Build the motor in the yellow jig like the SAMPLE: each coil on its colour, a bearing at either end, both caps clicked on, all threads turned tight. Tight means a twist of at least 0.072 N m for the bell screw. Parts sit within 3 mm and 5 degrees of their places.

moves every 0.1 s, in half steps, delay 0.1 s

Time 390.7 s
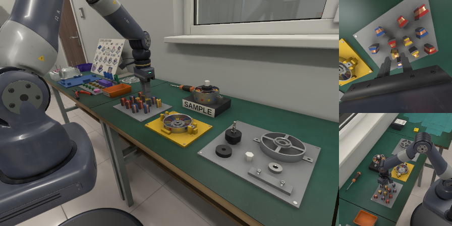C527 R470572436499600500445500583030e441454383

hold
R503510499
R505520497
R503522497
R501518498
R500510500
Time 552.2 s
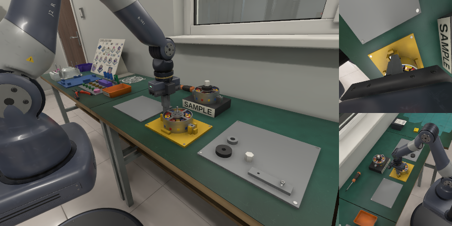C527 R493577402499600500581501558000e454451368

R503498499
R501476498
R501452498
R501438496
R504436493500496500500
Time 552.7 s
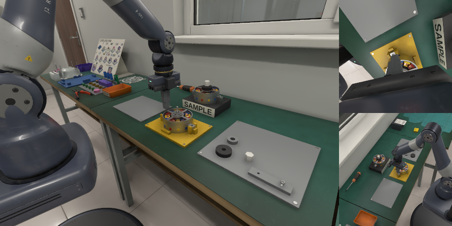C527 R493568402500600500581500558000e449447364

R515440480500488500500
R528446461500478500520
R543464440500466500500
R557482422500454500500
R574498404500444500500
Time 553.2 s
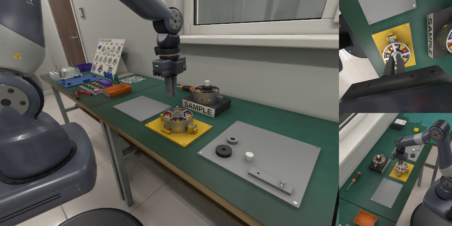C527 R500557392500600501567500574013e446444357

R582508392500436500500
R586520385498432499500
R590528380498430499500
R590534380498430499500
R590536380498428499500
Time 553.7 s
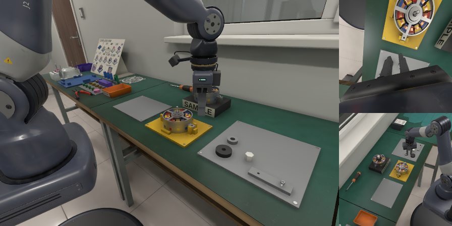C527 R523561362499600501513499599020e458447347

R590538382499428497500
R590538382501430498500
R586538387498434499500
R578538397498438499500
R564532416499448497500
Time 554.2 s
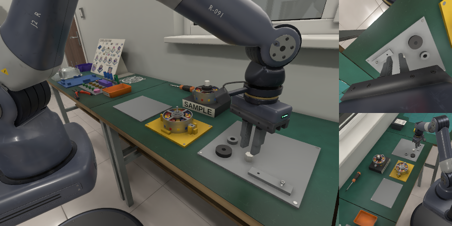C527 R548572329499600501447498585020e480463332

R550528432499460497500
R533518456499474497500
R521512473498484499500
R510504489500492500500
hold
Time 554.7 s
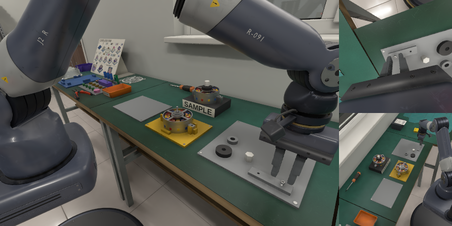C527 R556577317499600501429499570020e487471326

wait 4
R497500501
hold
R497498501
hold
hold
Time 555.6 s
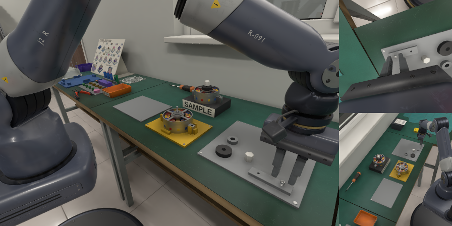C527 R556577317499600501429499570020e487471326

R500508500
R500516500
R500518500
R498512499
R498508499
hold
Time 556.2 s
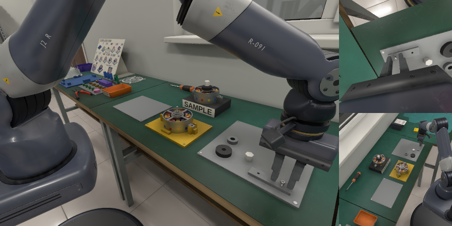C527 R556580317499600501429499570020e488472326

hold
R498498499498500499480
hold
hold
hold
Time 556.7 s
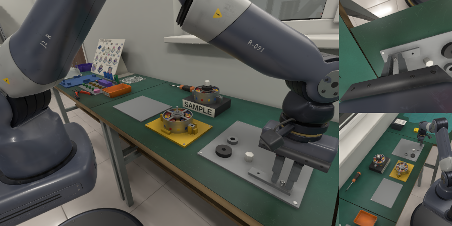C527 R556581317499600500429499570009e488473326

hold
hold
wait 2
R500490500
R497482501501498498500
R492484510501492498500
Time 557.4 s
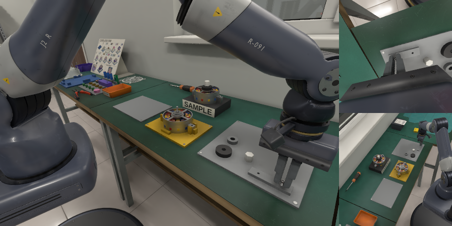C527 R556579317500600500428499570008e488472327

R485488520500482500500
R473486537499466502500
R459478554500450500500
R446472575500434500500
R438470587500422500500
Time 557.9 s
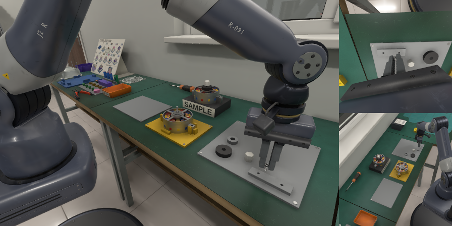C527 R550575327500600500410500545008e483466331

R431468593500416500500
R428468596501412503500
R430468597501412503500
R429470599500410500500
R431472595500412500500
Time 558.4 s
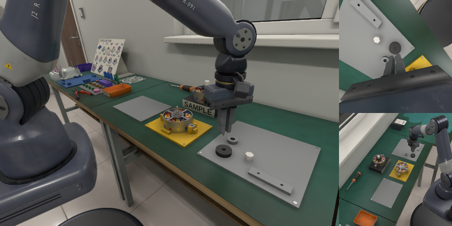C527 R530566356500600500409500459008e467452345

R434476592502416501500
R444484579501430503500
R454494563500442500500
R467514544500458500500
R480532527502476501500
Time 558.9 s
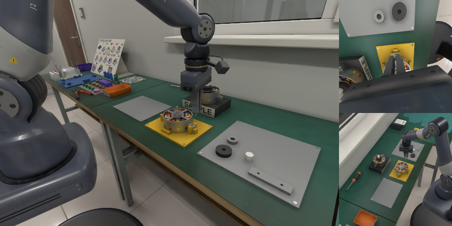C527 R517563375500600500448500415008e458448351

R492542512502490501500
R497542501
R501526498
R501506498500500500500
hold
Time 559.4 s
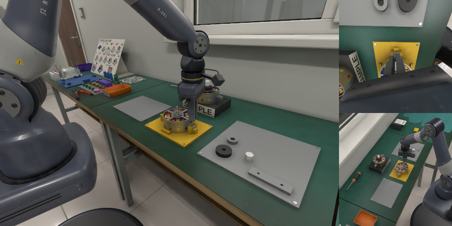C527 R515572377500600500454500411008e462451355

hold
hold
hold
R501500498
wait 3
R499504497499500502500
R499508496501500504500
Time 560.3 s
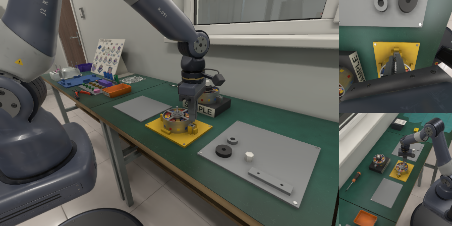C527 R515572377499600500454500411008e462451355

R501512498
R501514498
R500512500
R498510499
R498508499
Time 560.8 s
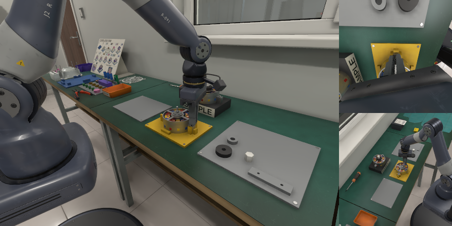C527 R516576377498600500454499411008e465453356

R500506500
hold
hold
R499502497500534500500
R499502497500570500500
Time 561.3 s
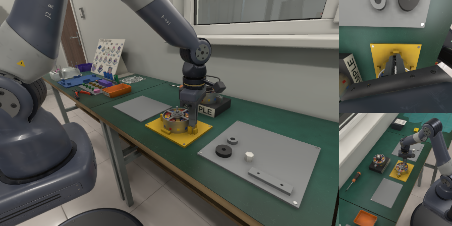C527 R516576376498600500446499416008e465453356

R497502497500584500500
R497500497500578500510
R499500497500550500505
hold
R498500499
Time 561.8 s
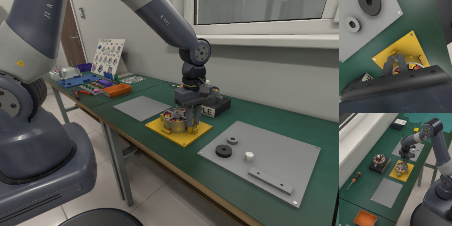C527 R515577376498600501411499455013e465453355

R498498499500500500500
R498492499
R500486500500496500487
R501488504501474498500
R501494509499450497500
R501498509499440497500
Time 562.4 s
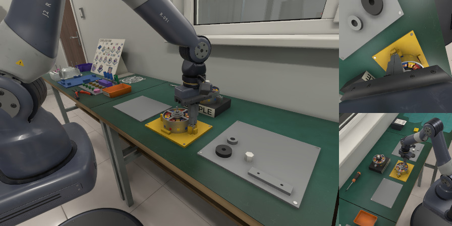C527 R515575377498600501417499444000e464452356

R501500509501442498500
R501506504501464498500
R499512502500494500500
R501510498500546500500
R502504494500592500500
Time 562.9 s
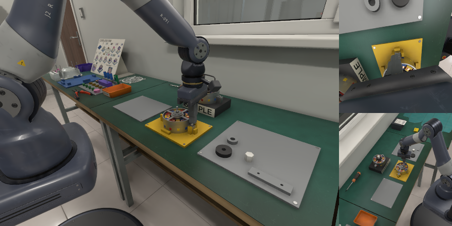C527 R516576378499600500439500421000e465453357

R503504492500614500500
R501504492500618500500
R501504492500620500500
R498504493500616500500
R496504492500616500500
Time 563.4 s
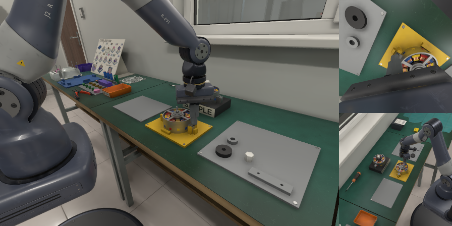C527 R516576377499600500401499517000e465453356

R496504492500616500500
R494504494500618500500
R493504496500618500500
R492504497500620500500
R492504497500618500500
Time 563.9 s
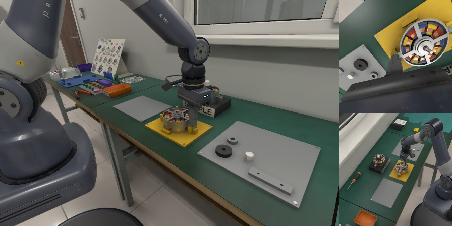C527 R515576376500600500467500594000e464452355

R492504499500618500500
R491504501500616500500
R493504502502618501500
R493504502502612501500
R495498503500570500500
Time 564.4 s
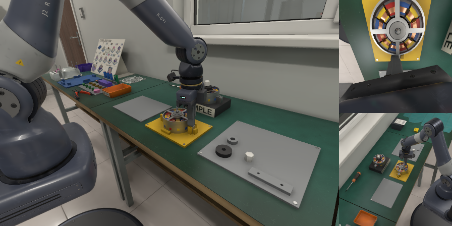C527 R514576376500600500560500580000e463452355

R497492501500520500500
R501492498500458500500
R504496495500410500500
R504500495500388500500
R506500496500384500500
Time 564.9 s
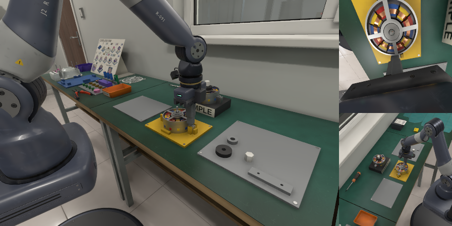C527 R514575376500600500557500582000e463452355

R507498498500384500500
R506498500500384500500
R504498501500386500500
R504500501500386500500
R503500503500384500500
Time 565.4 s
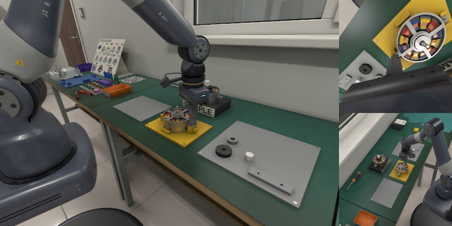C527 R515575376499600501445499584000e464452355

R503500505500384500500
R503498505500384500500
R501498504501386498500
R500498506501382498500
R498500506500384500500
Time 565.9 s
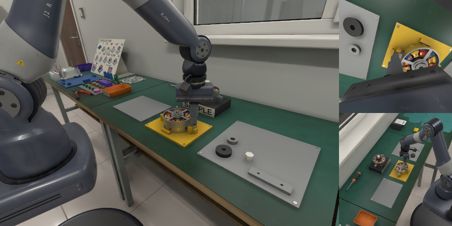C527 R516575377499600501400500491000e464453356

R496500505500386500500
R495498503500394500500
R497498501500432500500
R498500499500476500500
hold
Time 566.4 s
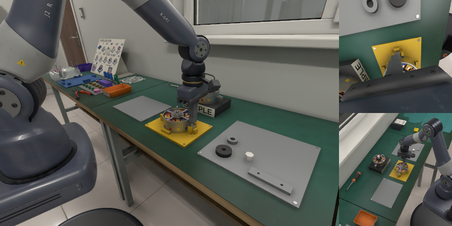C527 R516575378499600500439500421000e464453356

hold
R500504500
R500510500500508500500
R501508496500548500500
R502504494501592498500
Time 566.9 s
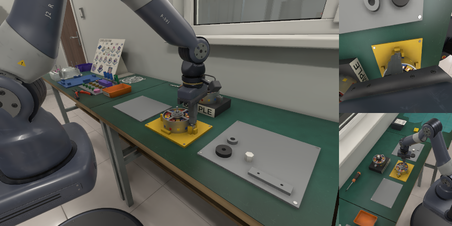C527 R516576378499600500439500421000e465453357

R503504492500612500500
R501504492500616500500
R501504492500616500500
R499504491500616500500
R496504492500618500500
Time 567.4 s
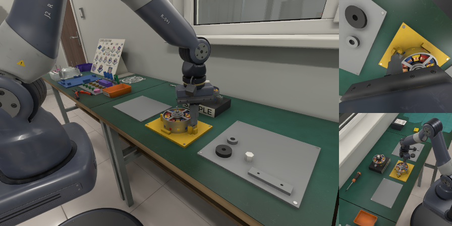C527 R516576377500600501400500505000e465453356

R496504492500616500500
R494504494499618502500
R493504496499616502500
R492504497500616500500
R492504497500618500500
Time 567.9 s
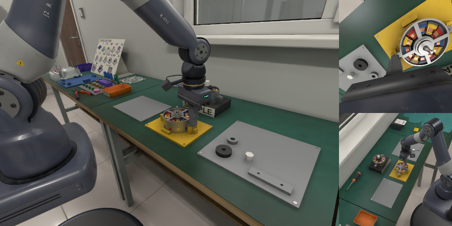C527 R515576376499600500457499590000e465453355

R492504499500618500500
R491504501500618500500
R493504502500618500500
R494504504500608500500
R495498503500568500500
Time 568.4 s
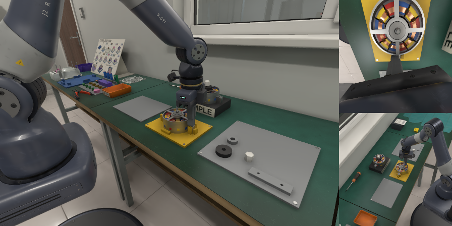C527 R514576376499600500568500574000e463452355

R498492499500518500500
R501492496502456501500
R504496495502410501500
R506498496500390500500
R505500497500386500500
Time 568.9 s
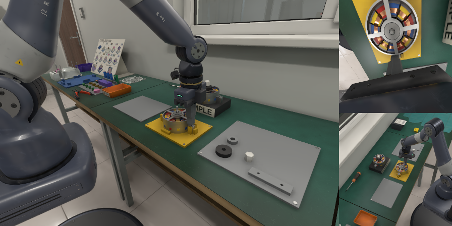C527 R514575376499600501556500583000e463452355

R504500499500384500500
R506498500500386500500
R506498502500386500500
R504500501500384500500
R503500503500384500500
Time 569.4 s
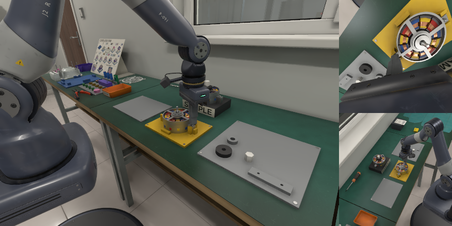C527 R516575376499600500454499589000e464452355

R503498505500386500500
R503498505500384500500
R501500504500386500500
R498500506500384500500
R498498506500384500500
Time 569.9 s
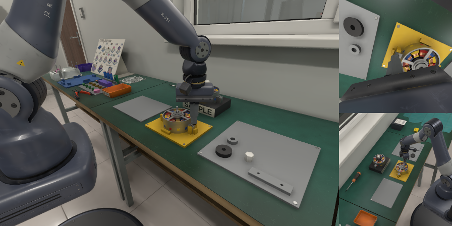C527 R516575377499600500400499502000e464453356

R497498503502386501500
R495500503502394501500
R497506501501432498500
R500510500501484498500
R501508498500544500500
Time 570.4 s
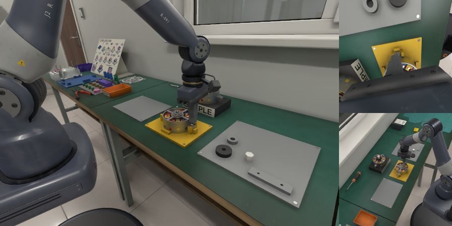C527 R516576378499600500439500420000e464453356

R501504496500592500500
R502504494500612500500
R500504494500616500500
R501504492500620500500
R498504493500618500500
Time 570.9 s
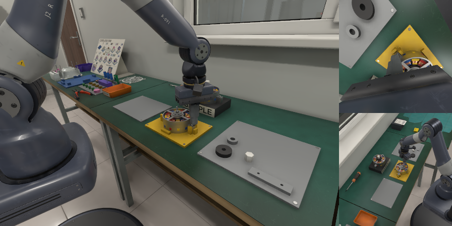C527 R516576377500600500400500494000e465453356

R496504492500618500500
R496504494500618500500
R496504494500616500500
R493504496500618500500
R493504496500618500500
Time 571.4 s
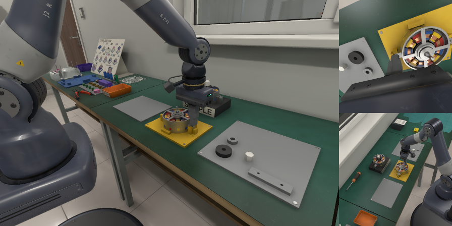C527 R516576376500600500447500585000e464453355

R492504497500618500500
R492504499500616500500
R493504502500616500500
R493504502502618501500
R494504504502610501500
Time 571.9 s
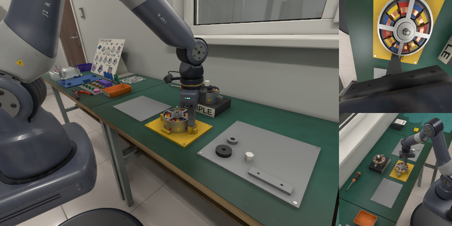C527 R514576376499600500550500587000e464452355

R497504503500572500500
hold
hold
hold
R498498499
R499492497500494500500
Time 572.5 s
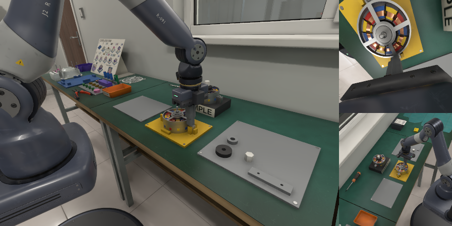C527 R513576376499600500581500559000e463452355

R501492496500454500500
R504496495500410500500
R506498496500390500500
R505498497500386500500
R507500498500382500500
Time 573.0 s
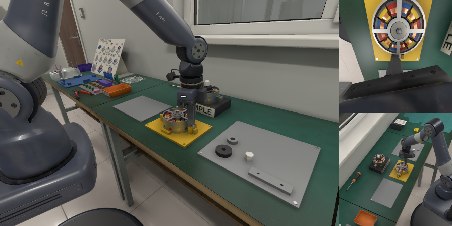C527 R514575376499600500539500592000e463452355

R506500500500386500500
R506500502500386500500
R503498503500384500500
R503498503500382500500
R503498503500384500500
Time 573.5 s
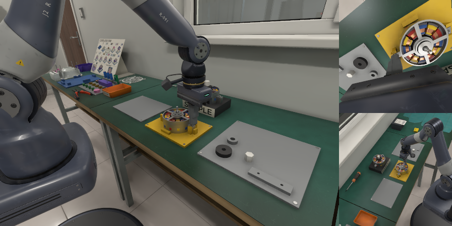C527 R516575376500600500428500570000e464452355

R503500505500386500500
R500500506500384500500
R498500506500384500500
R498498506500384500500
R496498505500386500500
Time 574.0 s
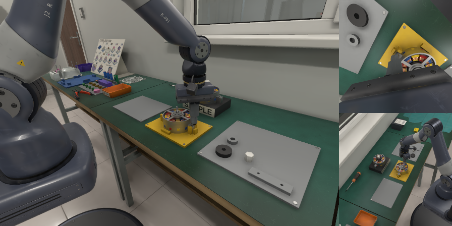C527 R516575377499600500402499480000e464453356

R495500503500392500500
R496506501500432500500
R498512499500484500500
R501508498500544500500
R504504495500592500500
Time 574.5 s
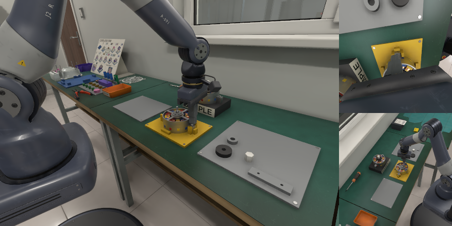C527 R516576378499600500439500421000e465453357

R504504493500614500500
R503504492500618500500
R501504492501618498500
R499504491501618498500
R499504491500618500500
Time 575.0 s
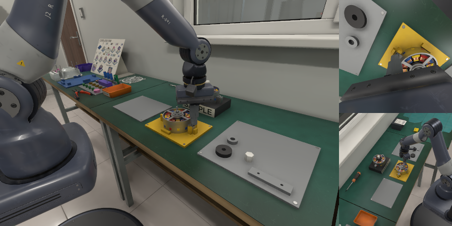C527 R516576377499600501400499504000e465453356

R496504492499618502500
R494504494500618500500
R494504494500618500500
R493504496500616500500
R492504497499618502500
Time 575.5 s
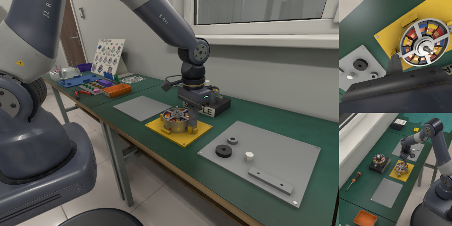C527 R515576376500600501457499590000e464453355

R492504499500620500500
R494504500500616500500
R493504502500616500500
R495502503500610500500
R495498503500572500500
